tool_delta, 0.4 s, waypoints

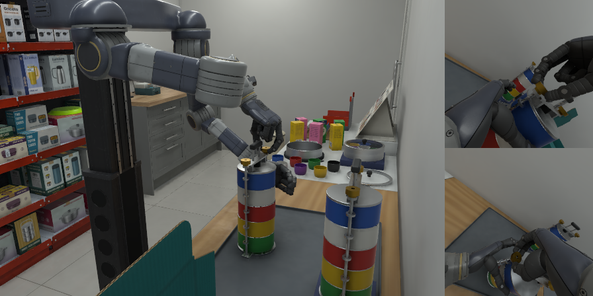R 116 292 972, -4 100 2, 89 5 -45, 17, tips 12 31 124, 24 63 125, 6 63 125, -10 41 57, -22 41 52. L 110 371 930, -39 1 -92, -92 0 39, 96, tips 15 24 117, 21 -117 118, 4 -118 119, -12 -118 115, -28 -114 95. Base. Camera 575, -1 29 96, 100 2 0

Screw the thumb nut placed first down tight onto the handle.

R501499500500500500508t498496500i501504500m502506500r500499501l500499501 L500500500500500500500t501499500i500500500m500500500l500500500 B500500500
